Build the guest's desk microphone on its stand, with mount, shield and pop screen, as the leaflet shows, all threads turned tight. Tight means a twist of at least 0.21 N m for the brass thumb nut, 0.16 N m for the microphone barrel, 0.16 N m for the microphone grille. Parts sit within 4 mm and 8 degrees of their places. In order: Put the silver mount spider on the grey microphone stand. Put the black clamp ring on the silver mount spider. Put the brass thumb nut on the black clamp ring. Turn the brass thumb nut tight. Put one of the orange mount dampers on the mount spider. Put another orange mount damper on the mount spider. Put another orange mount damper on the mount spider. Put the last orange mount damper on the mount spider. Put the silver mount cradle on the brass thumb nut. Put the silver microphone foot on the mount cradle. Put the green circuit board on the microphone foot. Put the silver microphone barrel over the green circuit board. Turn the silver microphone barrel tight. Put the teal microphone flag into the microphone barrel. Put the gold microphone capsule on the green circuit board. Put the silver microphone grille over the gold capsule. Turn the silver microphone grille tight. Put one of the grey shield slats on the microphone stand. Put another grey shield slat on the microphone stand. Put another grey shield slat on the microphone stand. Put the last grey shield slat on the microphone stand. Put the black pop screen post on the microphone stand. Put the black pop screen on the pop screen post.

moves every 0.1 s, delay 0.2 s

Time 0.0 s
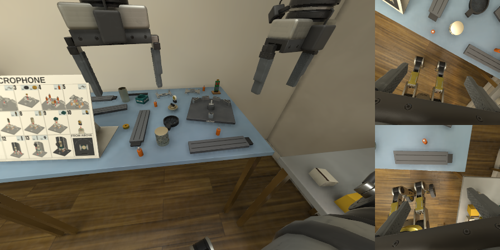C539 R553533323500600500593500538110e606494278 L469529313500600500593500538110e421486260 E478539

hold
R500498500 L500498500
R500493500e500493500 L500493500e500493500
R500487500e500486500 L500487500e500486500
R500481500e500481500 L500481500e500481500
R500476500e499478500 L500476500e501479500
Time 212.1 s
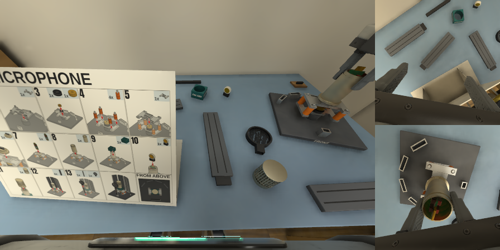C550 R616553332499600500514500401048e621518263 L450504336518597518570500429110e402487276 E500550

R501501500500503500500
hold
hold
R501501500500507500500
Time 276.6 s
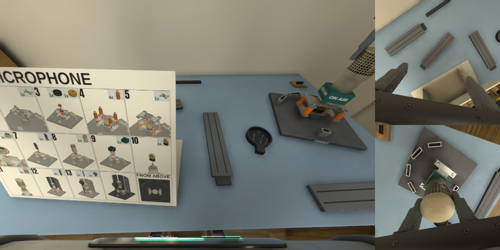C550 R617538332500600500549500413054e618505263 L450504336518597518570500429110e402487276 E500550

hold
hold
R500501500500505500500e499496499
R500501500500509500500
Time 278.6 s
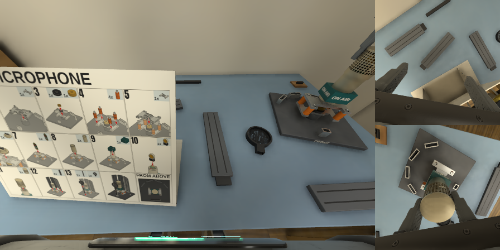C550 R617538332500600499545499411053e617504263 L450504336518597518570500429110e402487276 E500550

R500501499
R500501499
R500501499
R500501499499500500515
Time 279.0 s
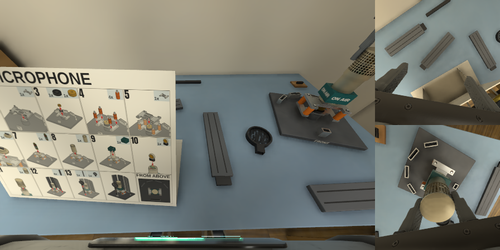C550 R617538332500600499545499411053e617505263 L450504336518597518570500429110e402487276 E500550

hold
hold
hold
hold
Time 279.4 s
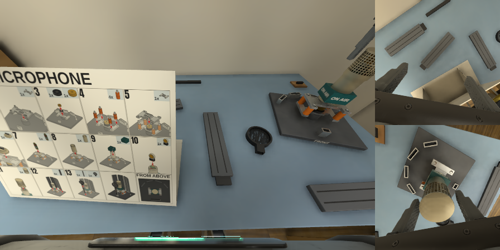C550 R617538331499600498545499411068e617505263 L450504336518597518570500429110e402487276 E500550

R500496500
R500491500
R500482500
R499476501500499500500
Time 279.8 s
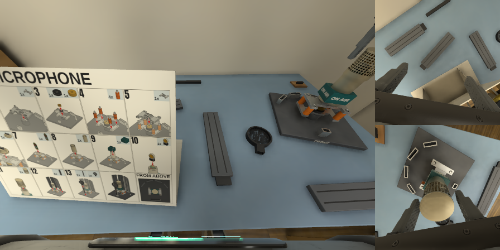C550 R617537331500600498545498411068e617504264 L450504336518597518570500429110e402487276 E500550

R491474502500493502500
R481477504500485504500
R467482506500475507500e488489511
R454486508500466510500e486490514
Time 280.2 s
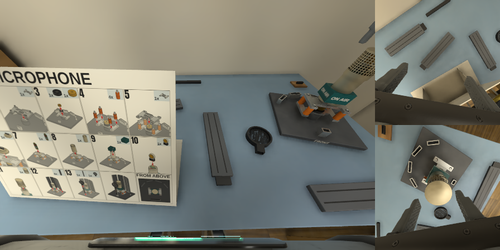C550 R614527332497600498551500414068e614501266 L450504336518597518570500429110e402487276 E500550

R447489509501461511500e485494516
R445493510503460512514e485498518
R446501510504462512500e488502516
R448509509505465512500e492506514
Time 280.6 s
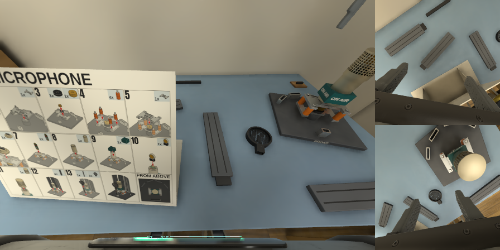C550 R594522336485599495587511451073e608497272 L450505336518597518570500429110e402487276 E500550

R450519509506468512500e496511512
R453527508506471511500
R454531508507473511500
R454531509508473511500
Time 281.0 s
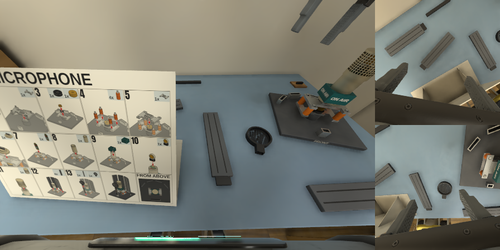C550 R571527340472595491596529502082e604500279 L450505336518597519570500429110e402487276 E500550

R453531509509473511500
R453531509510474511500e491516514
R454531508511474511500e489516515
R454531508511474511500e487517515
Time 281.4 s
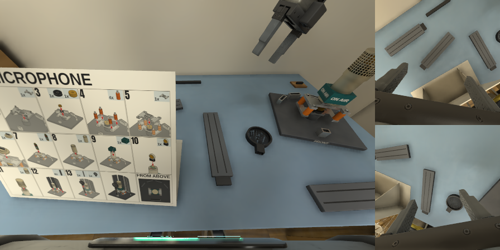C550 R551541343461591488581540543082e602507285 L450505336518597518570500429110e402487276 E500550

R454531509512475512500
R454530509513475512500
R454530509514474513500
R453530509515474513500
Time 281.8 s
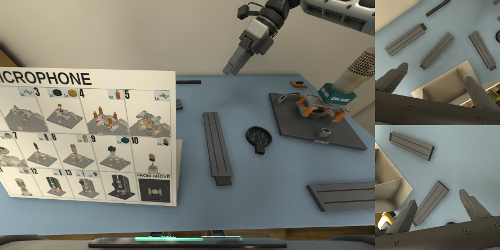C550 R530554347450586486549541577082e596515292 L450504336518597518570500429110e402487276 E500550

R454530509516475513500e474525516
R454530508517476513500e474525513
R455528508518477514500e472524512
R458527508517479513500
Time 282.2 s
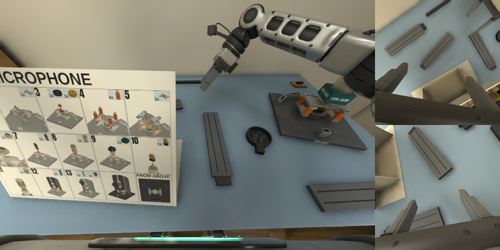C550 R510567351440578483508527596082e585526300 L450505336518597519570500429110e402487276 E500550

R469520507513484509500
R480513504509490506500
R490506502505496503500
R497502501502499501500
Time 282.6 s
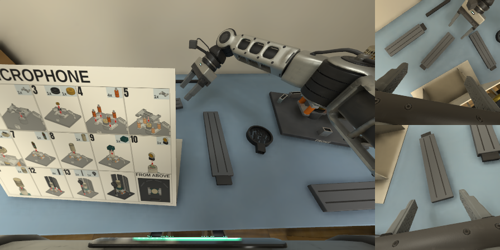C550 R494576353433572481477505597082e573535304 L450503336518597518570500429110e402487276 E500550

hold
hold
R499504499
R497509498
R493516498500499501500
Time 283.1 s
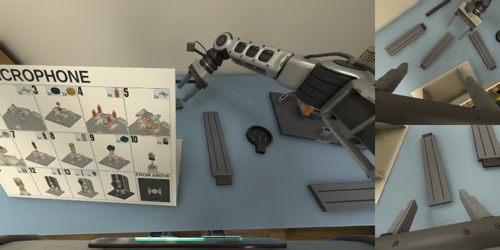C550 R492577354432571482475501597082e571537304 L450503336518597518570500429110e402487276 E500550

R491520498
R492520497
R494515498501500500500
R496510499
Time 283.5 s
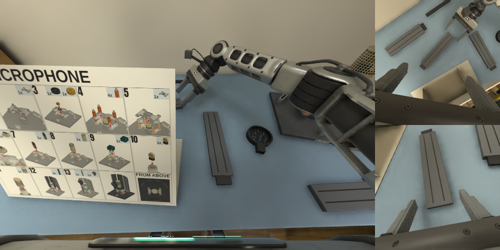C550 R490584353431570481474501597082e569541304 L450503336518597518570500429110e402487276 E500550

R498506499
hold
R500501500
R500500500500500500467
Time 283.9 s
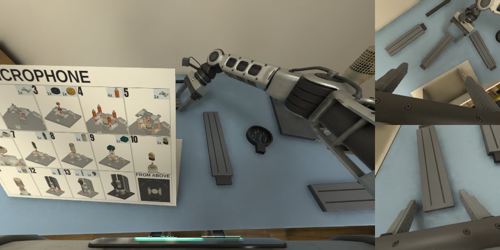C550 R488589352431570482474500597082e568543304 L450503336518597518570500429110e402487276 E500550

R500500500
hold
hold
hold
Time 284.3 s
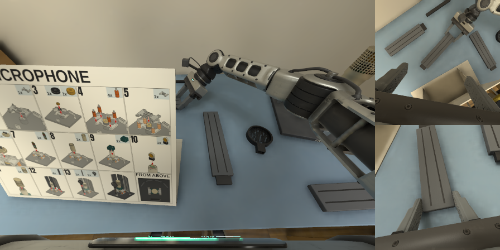C550 R488589352431570482474500597057e568544304 L450503336518597518570500429110e402487276 E500550

hold
R500496500
R500491500
R502483500499502499500
R506476500496505499500e510483500
R514471500492512498500e519482498
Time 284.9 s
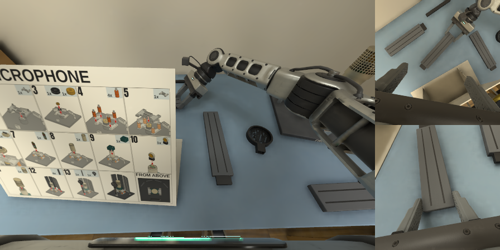C550 R488587352432571482474500597057e568543304 L450503336518597518570500429110e402487276 E500550

R522470499489518497500e529480494
R528469499486523496500e533478491
R531469499483525496500
R533469498483526497500
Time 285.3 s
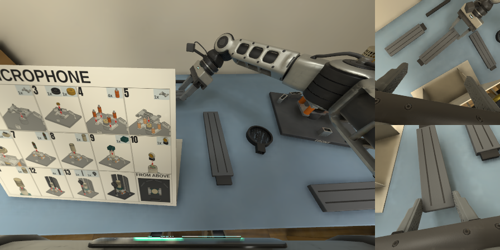C550 R494576352432572486491511599057e576535303 L450503336518597518570500429110e402487276 E500550

R533469498483527498500
R532469499483528498500
R532469499483527499500e524478483
R532469499483527501500
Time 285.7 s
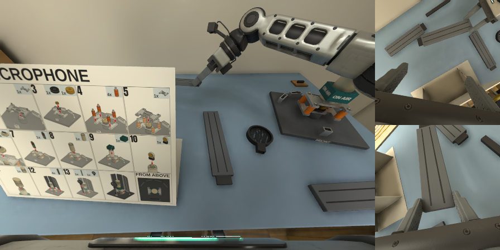C550 R508562351432573496531534589057e590526297 L450503336518597518570500429110e403486276 E500550

R533470499483527501500
R533474498483527502500
R533476498484528503500
R534479499484528504500
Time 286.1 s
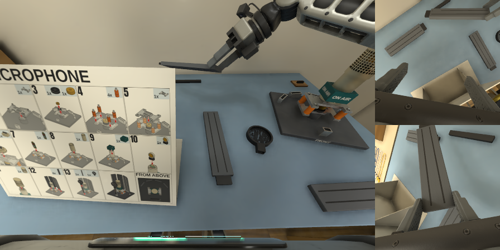C550 R522549351433574506563553557057e600517289 L450503336518597518570500429110e402487276 E500550

R535481499484527505500e517490480
R534482499484527506500e516491479
R534481499484527506500e515493479
R535481499484527507500
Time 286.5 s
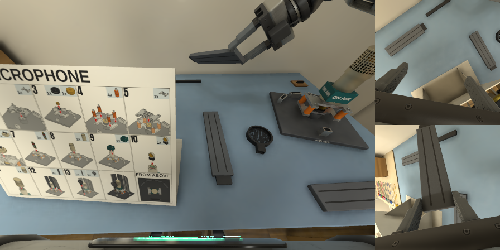C550 R537539350433573516574566513057e609513280 L450503336518597518570500429110e402486276 E500550

R535481499484527508500
R535482498485526509500
R534481498485526510500
R534481499485526510500
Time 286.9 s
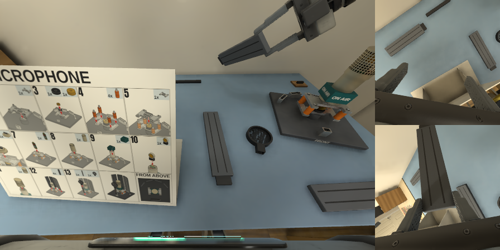C550 R552531350434571526563570466057e615511271 L450504336518597518570500429110e402487276 E500550

R534481499485526511500
R535483499485526512500e507498484
R535486499485525513500e506498484
R534488498486525514500
